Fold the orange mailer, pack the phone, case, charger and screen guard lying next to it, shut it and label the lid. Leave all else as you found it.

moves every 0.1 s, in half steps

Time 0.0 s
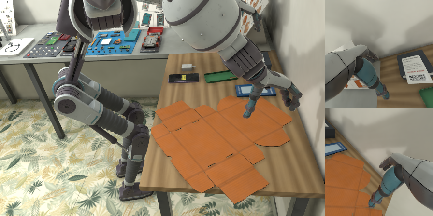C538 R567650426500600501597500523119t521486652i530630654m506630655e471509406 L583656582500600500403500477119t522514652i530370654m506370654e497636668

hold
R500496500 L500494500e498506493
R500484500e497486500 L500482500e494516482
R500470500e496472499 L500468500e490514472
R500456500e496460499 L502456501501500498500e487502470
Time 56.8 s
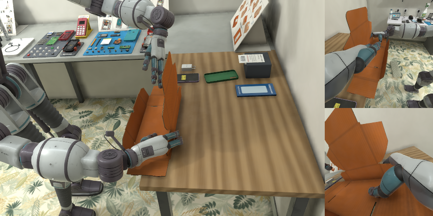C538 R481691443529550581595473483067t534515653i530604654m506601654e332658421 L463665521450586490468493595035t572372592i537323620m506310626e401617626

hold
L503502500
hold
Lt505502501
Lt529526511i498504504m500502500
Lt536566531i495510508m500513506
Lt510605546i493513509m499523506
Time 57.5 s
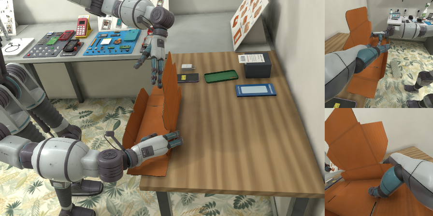C538 R481691443529550581595473483067t534515653i530604654m506601654e332658421 L463665521450586490468493595068t605413613i534330626m506320631e401617626

Lt457624538i495508505m499522503
Lt416610510i497507503m499511499
Lt434565493m500505498
Lt462530486m500503499
Lt492511492i500501500
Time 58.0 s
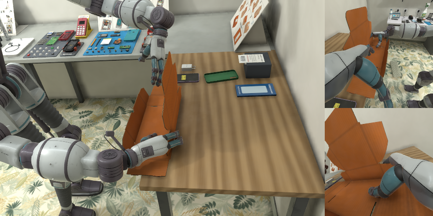C538 R481691443529550581595473483067t534515653i530604654m506601654e332658421 L463666521450586490469493595119t525542635i530340630m506339631e401617626

Lt495505494
Lt495502497
L506504500496492502500t497501498
L513508501492480506500t499500499
L516512503489470506500
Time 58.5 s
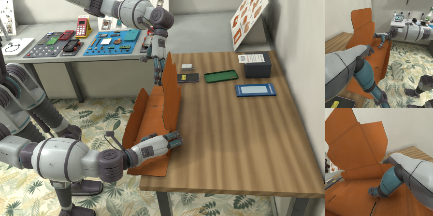C538 R481691443529550581595473483067t534515653i530604654m506601654e332658421 L465666520449584482461496592119t522545630i530340630m506339631e399618626

L517512502488466508500
L516512500486464507500
L516512500488464508500
L514514502488464508500
L516512500486464507500
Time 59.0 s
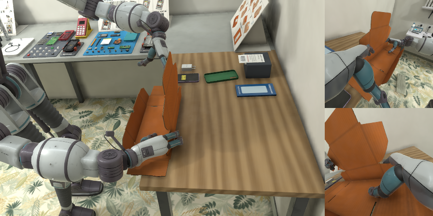C538 R481691443529550581595473483067t534515653i530604654m506601654e332658421 L469668520453578458434501575119t521544630i530340630m506339631e390622630

L514514499486464507500e460512516
L514512499486466507500
L516514500488466508500
L514514499488464508500
L514512499488464508500
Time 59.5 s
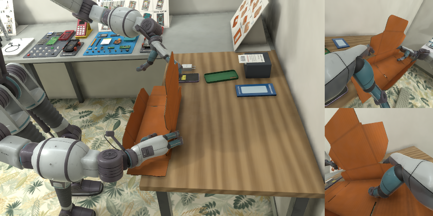C538 R481691443529550581595473483067t534515653i530604654m506601654e332658421 L473671519464569437414503552119t521544630i530340630m506339631e380626633

L511514499486464507500
L514516499486466507500
L513518498488466508500
L514528499489466506500
L511548502489466506500
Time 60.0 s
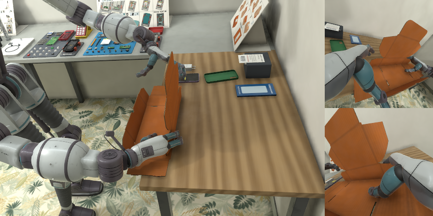C538 R481691443529550581595473483067t534515653i530604654m506601654e332658421 L477675518481560422403501524119t521544630i530340630m506339631e370630633

L509566505490478505500
L508574507496496502500
L507566504500512500500
L505542497502522501500
L501516480500522500500
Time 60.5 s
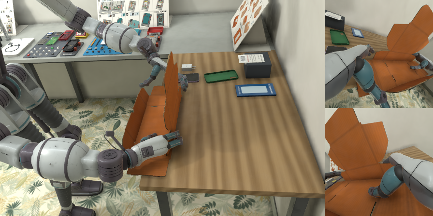C538 R481691443529550581595473483067t534515653i530604654m506601654e331658421 L478689519477557421404500528119t521544630i530340630m506339631e369636626

L498502466
L487502463502502501500
L478502473502496501500
L472502481500488500500
L475504481500480500500
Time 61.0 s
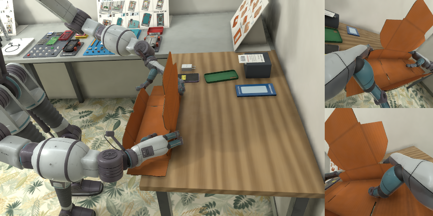C538 R481691443529550581595473483067t534515653i530604654m506601654e331658421 L473689511479557421403500525119t521544630i530340630m506339631e369637624

L483502483500480500500e475498513
L494500489500488500500e491498508
Li500501501
hold
hold
hold
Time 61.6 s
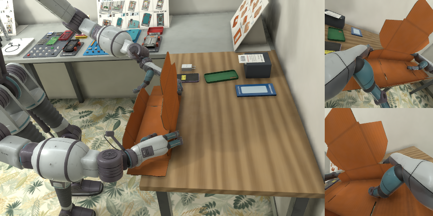C538 R481691443529550581595473483067t534515653i530604654m506601654e331658421 L472689510485557419402500518119t521544630i530340630m506339631e365637626

hold
L504502498t500496503m500504504
L506500500t500493507m500507507
L508500499t500490510m500510509
L508500499t500496505m500502502
L510500498500498500500t500496501i500506504m500501499
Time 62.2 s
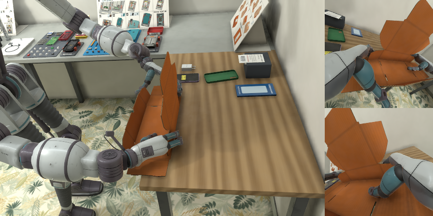C538 R481691443529550581595473483067t534515653i530604654m506601654e331658421 L473688510485557419402500518119t521536639i530341631m506346639e366637626

L510500498t500489505i500513507m500504499
L510500498t501480509i499517508m500509501
L508500499
L508500499t501485506i500512506m500507503
L508500499t500491504i500510505m500504503
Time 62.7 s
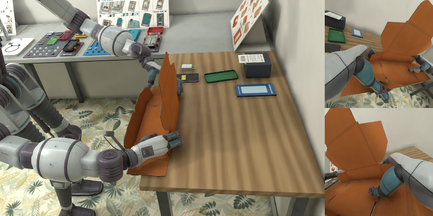C538 R481691443529550581595473483067t534515653i530604654m506601654e331658421 L475688510486557419401500517119t522517647i529357639m506354639e367637625

L508500499t499493503i500509505m500503503
L507500498502498501500t499495502i500509505m500503503
L507500498t499491502i500512506m500506504
L507500498t500489502i500513506m500508505
L508500497t501488501i500514506m500508505
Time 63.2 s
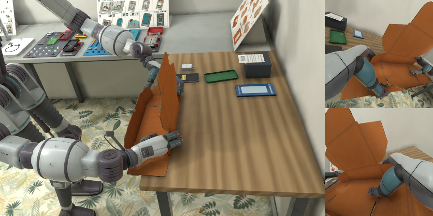C538 R481691443529550581595473483067t534516653i530604654m506601654e331658421 L477687510488558419401500516119t521505652i529366645m506362645e368637625

Rt487500500i500499500m500498500 L508502497t500488501i500514506m500507504
Rt487490500i500507500m500510500 L507502495499500502500t500489501i501513506m500506504
Rm500510500 L504502495t500490501i501513505m500506503
L504502495t500491501i501512504m500505503
L504502495t501483503i500527507m500520505
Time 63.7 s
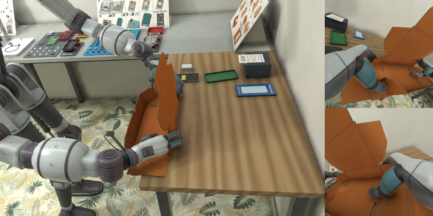C538 R481691442529550581595473482076t534514653i530611654m506610654e332658421 L479686510488557419401500514096t520491653i529376652m506372651e369637624

Rt489492500i500498500m500498500 L501500493502502501500t502472499i500532504m500524503
Rt486488500i500500501m500501500 L498498490t502470496i500532501m500525501
Rt484488500i500501500m500501500 L498496490t503472492i501526496m500521498
Rt479488499 L499496492t500514500i501500498m500508500
Rt477489499 Lt499525503i501488499m500499501
